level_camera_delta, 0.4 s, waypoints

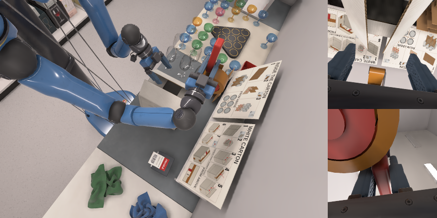R 202 447 327, 45 -14 88, -88 12 47, 26. L 48 646 395, 63 70 -33, 47 0 88, 89. Base. Camera 1105, 7 94 32, 100 -7 0

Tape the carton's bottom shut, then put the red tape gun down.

R547533463502501506474 L509529483503501506500 B500500500
